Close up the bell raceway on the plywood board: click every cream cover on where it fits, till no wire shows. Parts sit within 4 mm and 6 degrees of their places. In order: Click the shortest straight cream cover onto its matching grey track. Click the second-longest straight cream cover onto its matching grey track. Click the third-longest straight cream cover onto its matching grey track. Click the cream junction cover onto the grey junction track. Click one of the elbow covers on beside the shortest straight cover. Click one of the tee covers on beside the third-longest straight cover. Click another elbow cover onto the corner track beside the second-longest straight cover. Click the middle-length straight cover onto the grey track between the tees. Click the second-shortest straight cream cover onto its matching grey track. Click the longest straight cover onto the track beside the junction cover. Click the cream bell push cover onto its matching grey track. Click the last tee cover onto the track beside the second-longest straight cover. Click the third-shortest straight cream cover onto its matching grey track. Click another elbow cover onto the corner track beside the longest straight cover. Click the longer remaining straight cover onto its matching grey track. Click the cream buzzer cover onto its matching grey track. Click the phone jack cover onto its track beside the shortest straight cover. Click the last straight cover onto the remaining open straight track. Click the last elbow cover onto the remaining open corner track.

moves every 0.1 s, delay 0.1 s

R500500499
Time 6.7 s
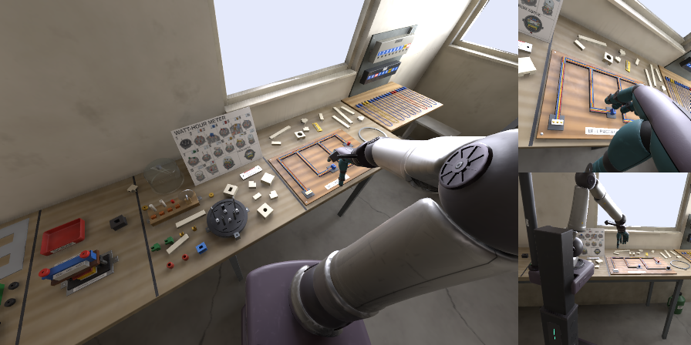C550 R572634367500600500494500600096t515488623i521606624m504606625r487607622l472604602e551529274 E496551

R494500500
R485500502
R474499504
R465499506
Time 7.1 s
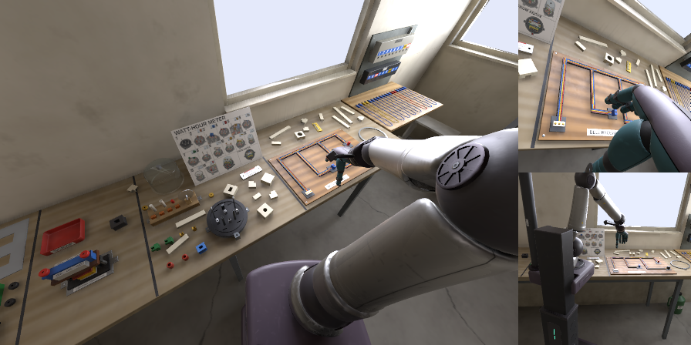C550 R568634367500600500494500600096t515488623i521606624m504606625r487607622l472604602e550529274 E496551

R469499505
hold
hold
hold
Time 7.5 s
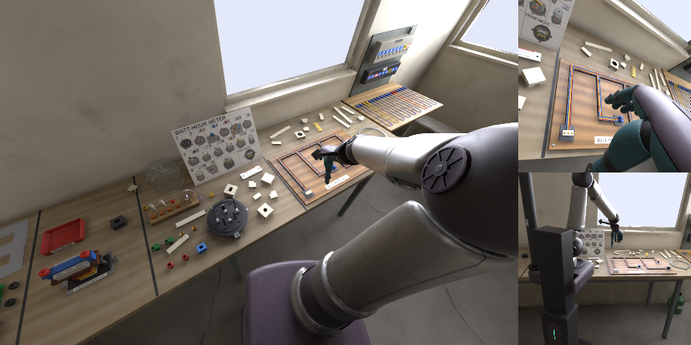C550 R560633369500600500494500600096t515488623i521606624m504606625r487607622l472604602e547528274 E496551

hold
hold
hold
hold
R500499499
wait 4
Rr500498500
Ri501500500m501500500r500475500l501490505
Ri502500500m502500500r501445484l504460505
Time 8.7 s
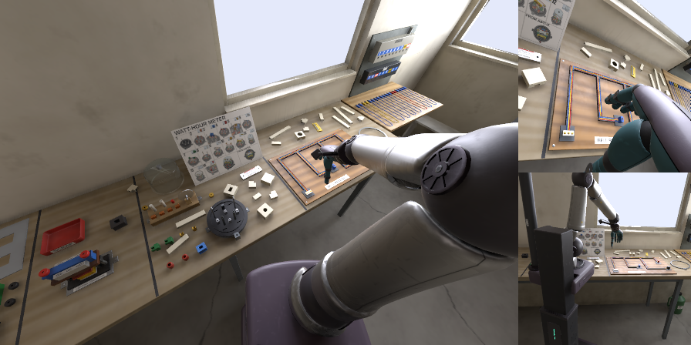C550 R559633369500600500494500600096t515488623i521606624m504606625r487606622l472604602e547528274 E496551

Rr502440459l507438484
Ri502500500r503460446l506447457
Rr501486460l503473455
Rr501498482l500496471
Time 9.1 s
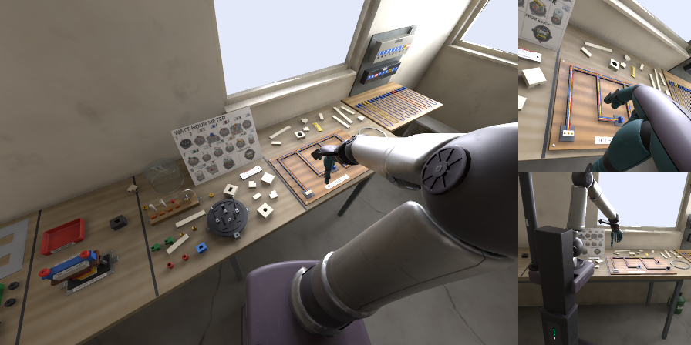C550 R559633369500600500494500600096t515488623i523605624m506606625r489542585l478543589e547528274 E496551

Rr500500495l500500492
R498500500t500506501i500491501m500493500l501501496
R490500501500498500500t500512501i500485501m500488500
R479500503500497500500t500513501i500486501m500488500
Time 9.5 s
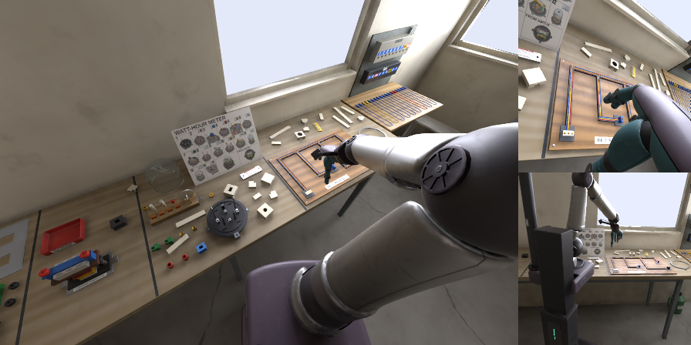C550 R559633369500600500494500600096t515489623i524603625m506605625r490540566l478538561e547528274 E496551

R466500505500494500500t500513500i500489500m500488500
R456499508500493500500t500512500i500489500m500488500
R446499510500491500500t500513500i500490500m500488500
R440499511500490500500t500513500i500490500m501488500
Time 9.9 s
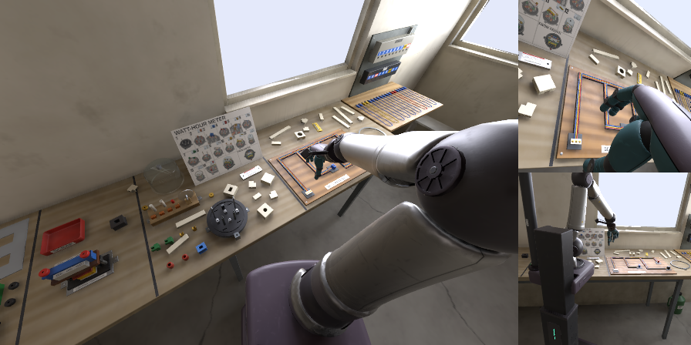C550 R549634371500600500488500599067t515505624i524586626m506589625r490540566l479539560e545528275 E496551

R437500511500490501500t500504500i500495500m501495500
R437503511500490501500t500503500i500496500m500495500
R437509512501490500500t500502500m500497500
R440518511501489500500t501512499i499493499m500493499r500500499l500500499
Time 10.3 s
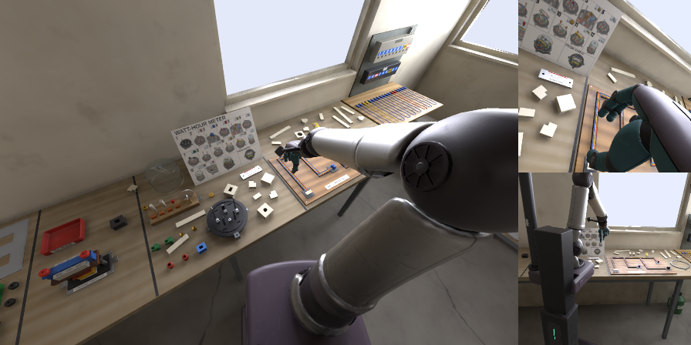C550 R528634375500600499476500597048t515515624i524577626m507579625r490540566l479539560e544529279 E496551

R446530510500489500500t500503500i500499500m500498500r500500501l500500499
R454541508500489501500t501515497i499493498m500492498r500500499l500500499
R464551506500490501500t499496500i500503500m500502500r500500501l500500501
R472558504501490501500l500500501
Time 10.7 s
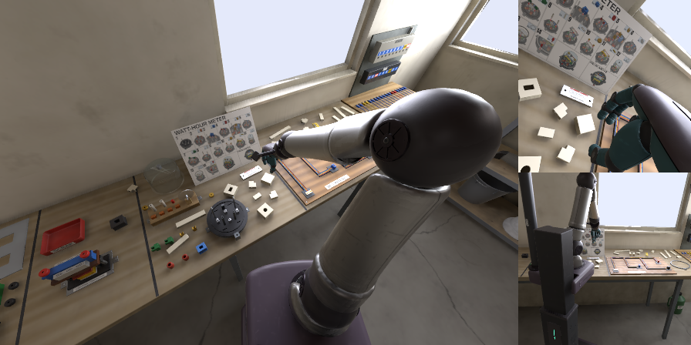C550 R508643379500600499464501593036t516523624i523573625m506574625r490540566l479539559e543532294 E496551

R480561502501489500500
R486563501501489500500
R490562501500490500500
R494560500500491500500
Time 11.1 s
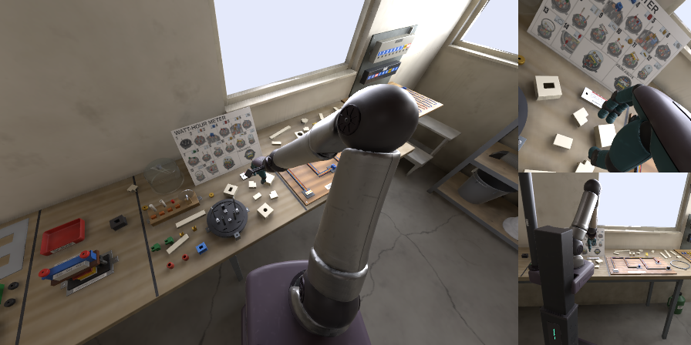C550 R499664381500600500452500588042t515519624i523575625m507576625r490540566l479539560e542541313 E496551

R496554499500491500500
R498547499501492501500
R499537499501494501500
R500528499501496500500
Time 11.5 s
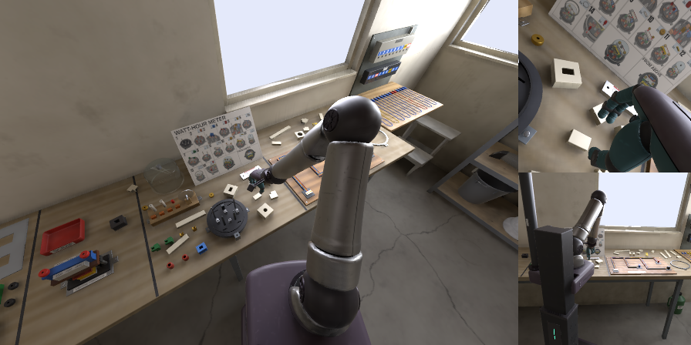C550 R497684381500600499442501582042t515518624i523575625m507576625r490540566l479539560e544555330 E496551

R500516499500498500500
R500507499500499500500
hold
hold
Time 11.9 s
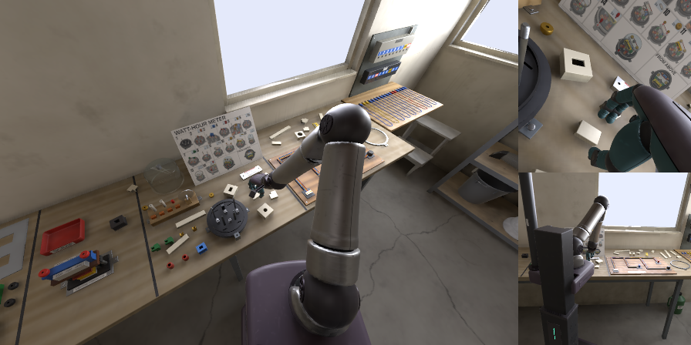C550 R497692381500600500439500579042t515518624i523575625m507576625r490540566l479539560e545561335 E496551

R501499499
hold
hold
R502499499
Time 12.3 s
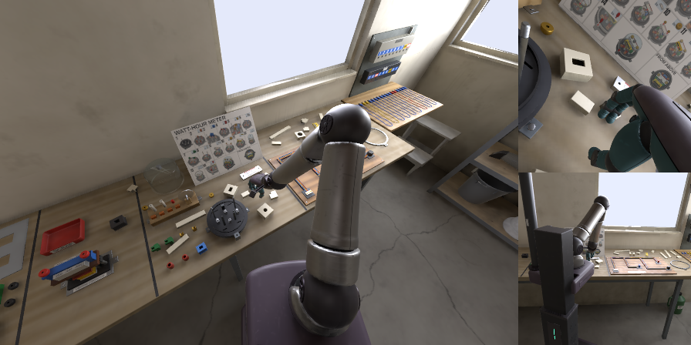C550 R497692381500600500439500579042t515518624i523575625m507576625r490540566l479539560e545561335 E496551

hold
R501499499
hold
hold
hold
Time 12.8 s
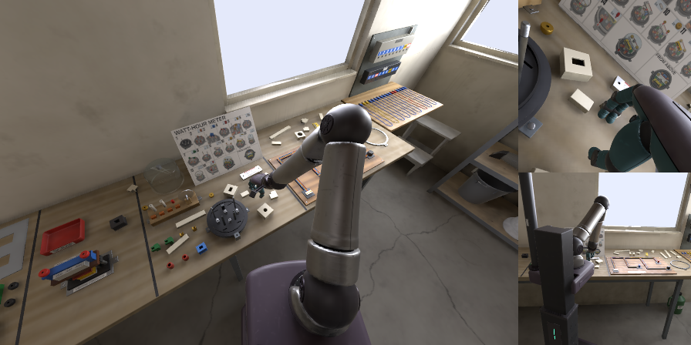C550 R497692381500600500439500579042t515518624i523575625m507576625r490540566l479539560e545561335 E496551

R493493501500502500500
R483488503500503500500
R469489506500505500500
R462496508500506500500
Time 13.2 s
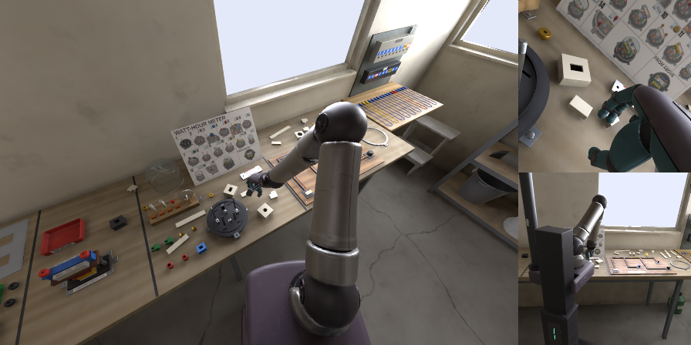C550 R494689382500600500441500581042t515518624i523575625m507576625r490540566l479539560e542559334 E496551

R464505508501506500500
R474511505501505500500
R487510502
hold
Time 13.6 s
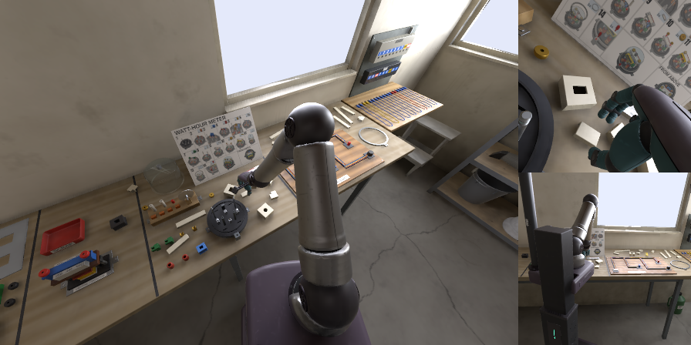C550 R483691385500600500447500585042t515518624i523575625m507576625r490540566l479539560e526560334 E496551

R500501499500501500500
hold
hold
R501510499t500505500i500496500m500496500
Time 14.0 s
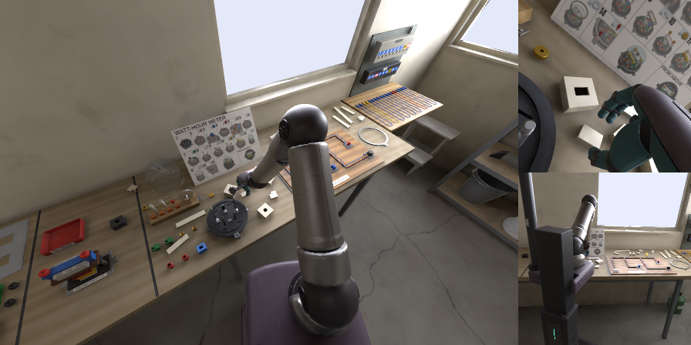C550 R482692385500600500448500585042t515518624i523575625m507576625r490540566l479539560e523561334 E496551

R501521499
R501524499i500496500m500496500
R501519500t500504500i500496500m500496500
R501510499i500496500m500496500
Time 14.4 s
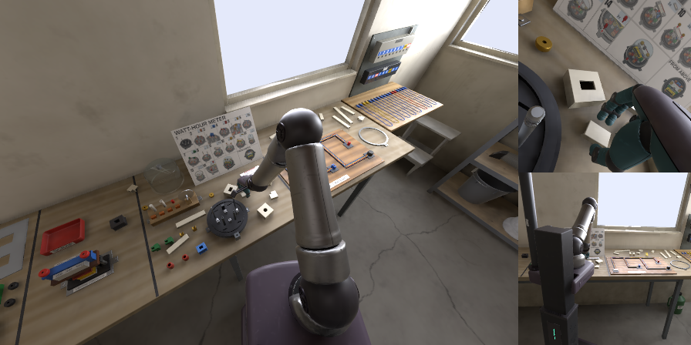C550 R482699385500600500448500585034t515523624i523571625m506572625r490540566l479539560e522565337 E496551

Rt500503500i500496500m500496500
Rt500503500i500496500m500496500
Rt500503500i500496500m500496500
Rt500503500i500496500m500496500
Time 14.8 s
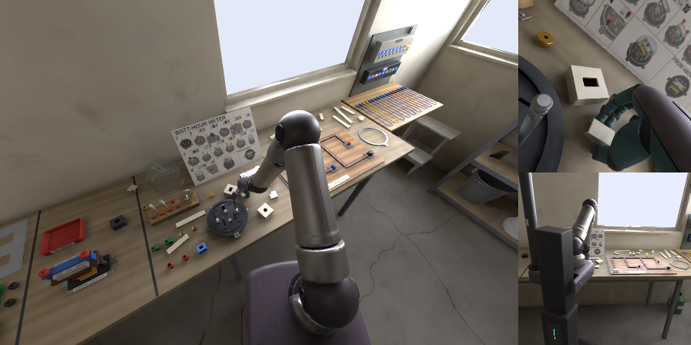C550 R482701385500600500448500585025t515526624i523566625m506567625r490540566l479539560e522567339 E496551

Rt500504500i500496500m500496500
R501498499t500501500i500496500m500496500
R501496499t500503500i500499500m500499500
R502485500t501511497i500496498m500496498r500500498l500500498
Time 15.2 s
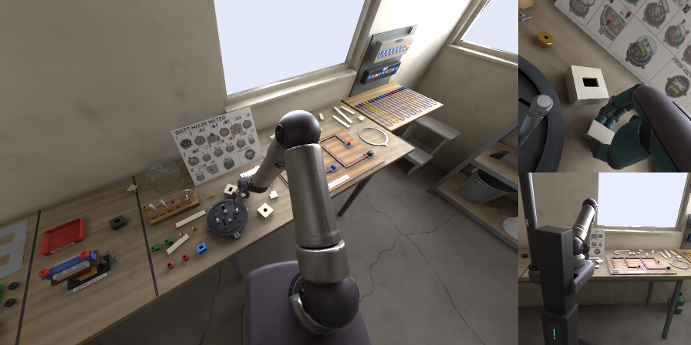C550 R482700385500600500448500585021t515527625i523563626m507563625r490540566l479539560e522567339 E496551

R506473501t502520494i499493497m499493496r500500497l501500497
R521464505502500501500t502521493i499491497m499491496
R538463510t502521493i498489497m499490496r500500497l501501497
R556470515502501502500t502520494r500500497
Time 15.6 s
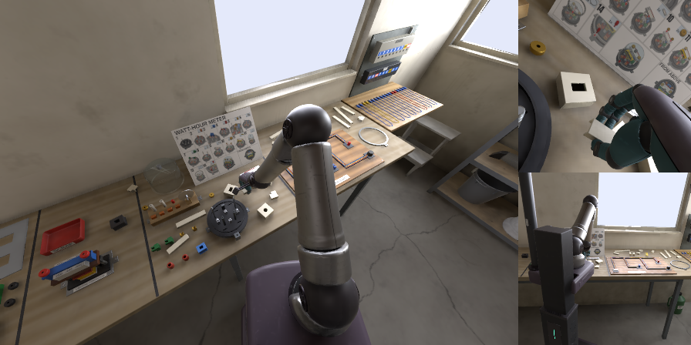C550 R486691386500600501448499585019t515530624i524563625m506563625r490540564l479539557e526561335 E496551

R567478519502501502500l501500498
R573486520503500502500r500500497l500500498
R575492521503500502500
R575496521503500502500r500500497l500500498
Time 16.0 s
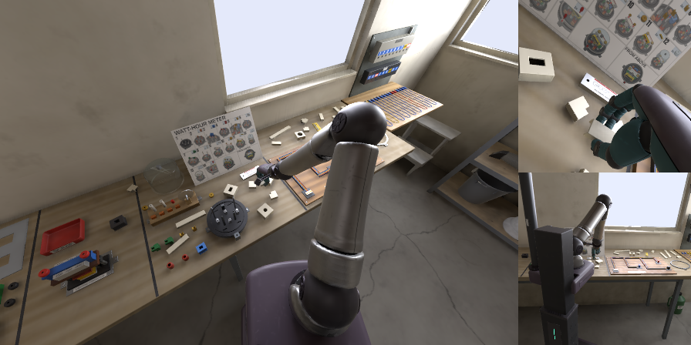C550 R508684393498600504448495585018t515529624i523563625m506563625r490540560l479540554e550558332 E496551

R576498522503501502500
R576499521503501502500r500501498l500501498
R576499521503501502500
R576499521503501502500
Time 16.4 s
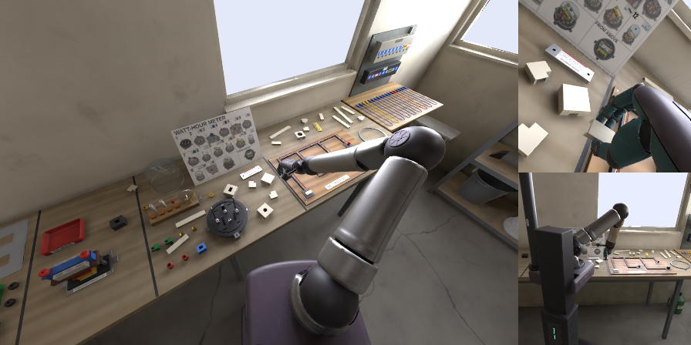C550 R534684400496600507449492585018t515529624i523563625m506563625r490540558l479540552e580568325 E496551

R576499521503501502500r500501499l500501499
R576499521503501502500
R575499521503501502500
R574500521503501501500t501520494r499501499
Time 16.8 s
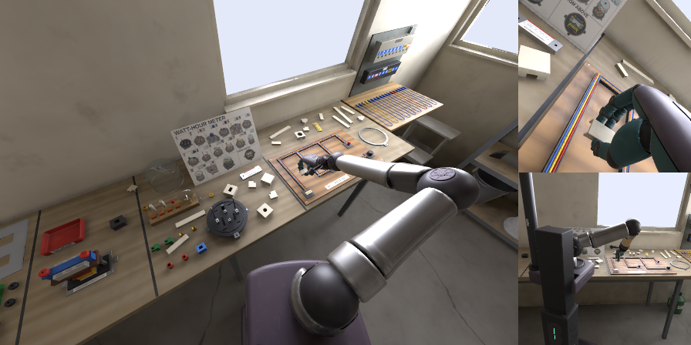C550 R560683408493599511450488586018t515530624i523563625m506563625r490541557l478541551e604586312 E496551

R572502520503501501500
R566506518503501501500
R557511515
R540517511502500501500
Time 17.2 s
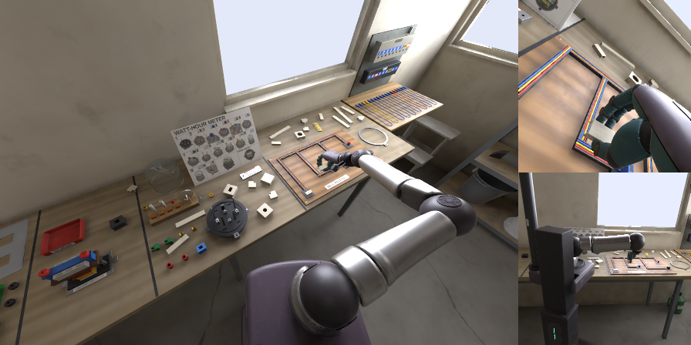C550 R585685416492599514451484586018t514529624i523563625m506563625r490542556l478542551e612603305 E496551

R524521506
R510516502
R503508500
hold
